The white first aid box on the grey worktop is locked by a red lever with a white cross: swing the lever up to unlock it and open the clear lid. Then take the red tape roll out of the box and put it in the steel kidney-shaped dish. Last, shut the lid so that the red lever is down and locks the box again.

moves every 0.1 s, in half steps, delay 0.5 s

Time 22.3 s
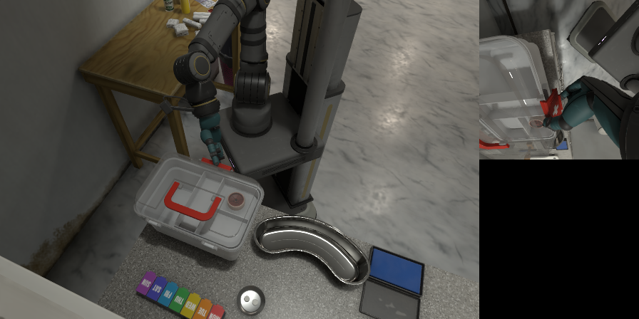C554 R487651358526528407513594532026t512510605i512558606m505538553e508606463

R501484506488500505500
R503478513477500509500t500502500e500518550
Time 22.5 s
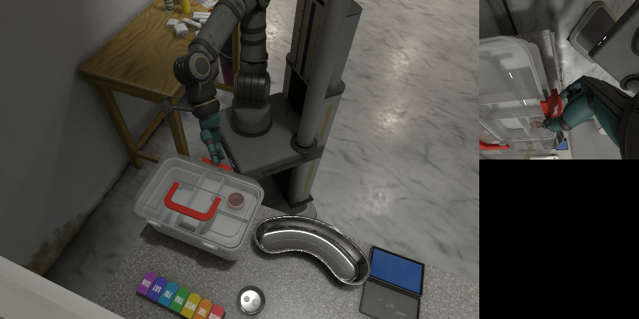C554 R487651358526528407513594532030t512508605i512564606m505537556e508606463

R506476521468500513500t500503500
R508476525464500515500
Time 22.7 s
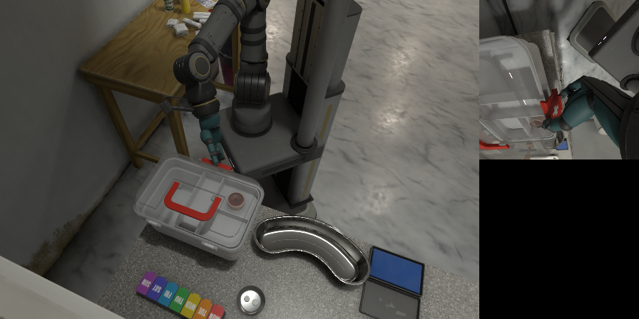C554 R487651358526528407513594532031t512508605i512566606m505536560e508606463

R508474525464500515500
R506474521468500513500
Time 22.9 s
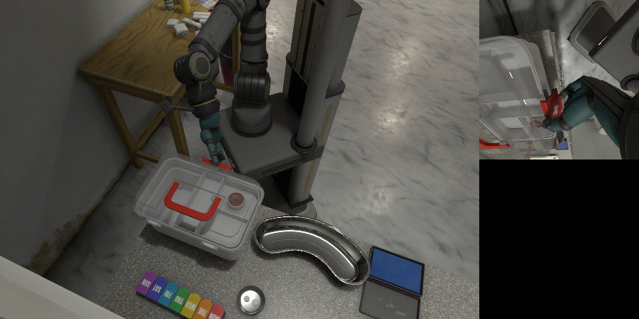C554 R487650358526526407512595530030t513509605i512567606m505536562e508606465

R504476514477500509500
R502480507485500506500
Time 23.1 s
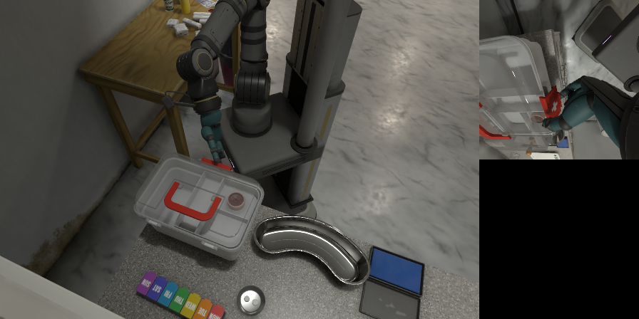C554 R487648359525519405509597522029t513510605i512567606m505536562e508608470

R500486503i501499499
R499490502i501498499
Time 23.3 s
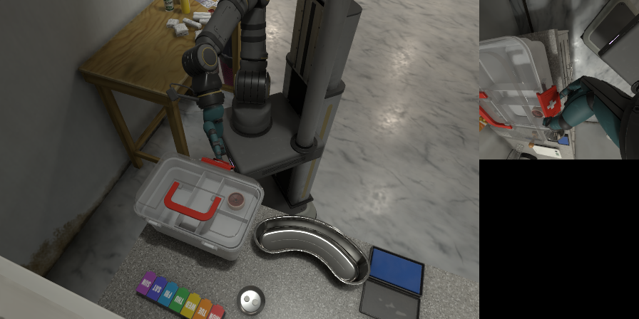C554 R488646361524510403504599511027t513512605i512567606m505536562e509611476

hold
hold
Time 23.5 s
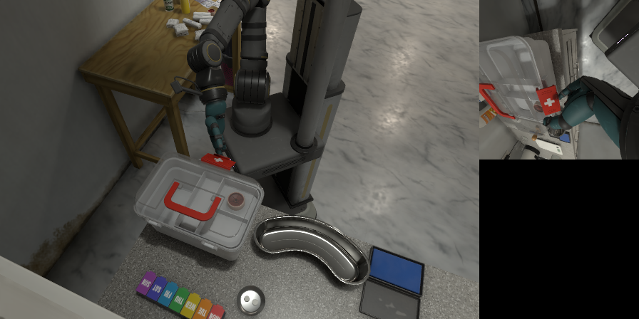C554 R489643363524503403501600503027t513512605i512567606m505536562e510614480

hold
hold
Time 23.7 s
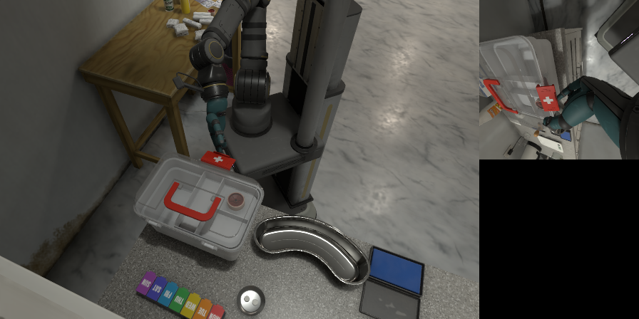C554 R489642363524500403500600500027t513512605i513567605m505536562e510615482

R500514503t500505500i500496501
R501526506
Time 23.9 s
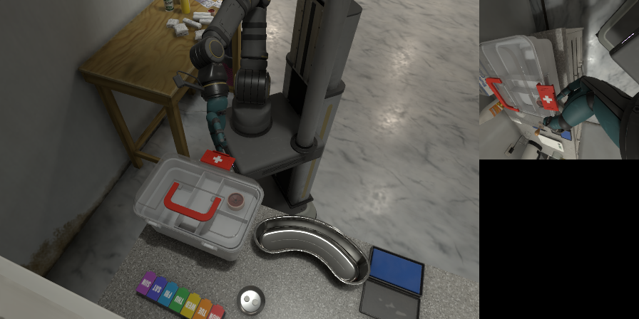C554 R489641363524500403500600500026t513512605i513566605m505536562e510615482

R499532502t500505500i500496501
R495528493t500505500i500495500
R490518481t500505500i500494500
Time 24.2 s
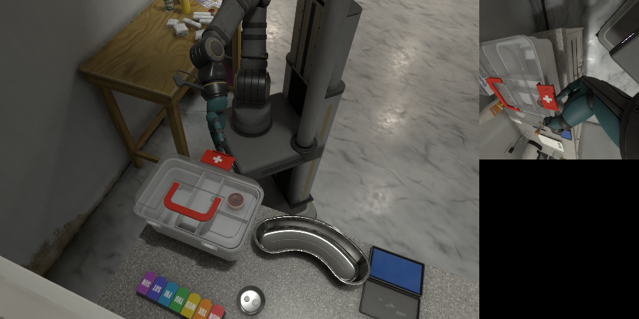C554 R489641363524500403500600500026t513512605i513566605m505536562e510615482

R489510475t500505500i500493500
R488502477t500505500i500494500
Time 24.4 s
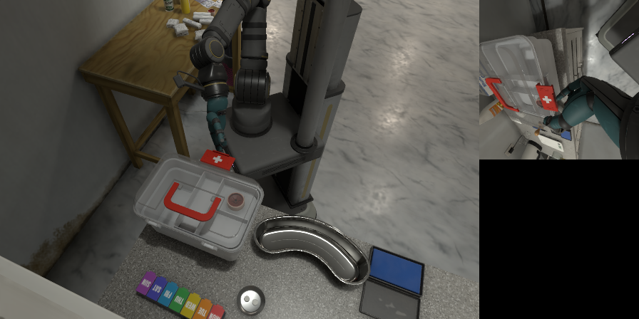C554 R489643363524500403500600500022t513515605i513563606m505536562e510615482

R492500485t500505500i500493500
R494500492t500505500i500493500
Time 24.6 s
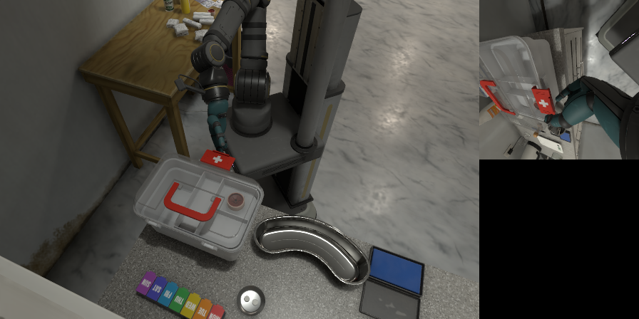C554 R489645363524500403500600500018t513518605i513561606m505536562e510615482

Rt499505500i500493500
R498500499t500506500i501493500
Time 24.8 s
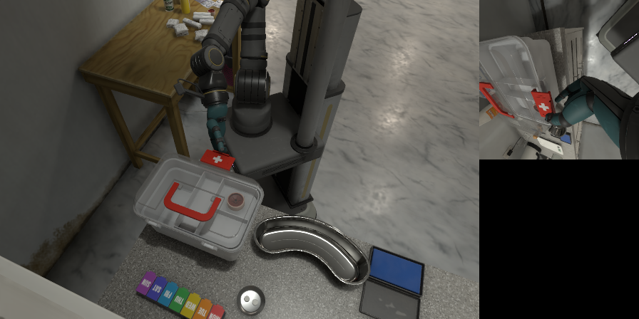C554 R489647361524500403500600500013t513521605i513557606m505536562e508614480

Rt500506500i501493499
Rt500502499i500496499
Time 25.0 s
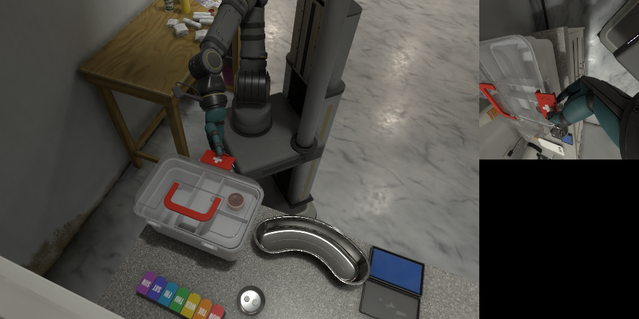C554 R488647359524500403500600500009t513523605i513553606m505536562e508612478

Rt501505498i501494498m500500499
Rt501510496i502491496m500500497
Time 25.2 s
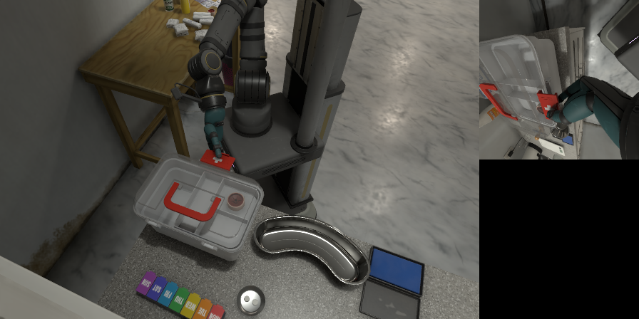C554 R488647359524500403500600500004t513526605i513549606m505536562e507612478

Rt501512496i502491496
Rt501512496i501492497m500500497
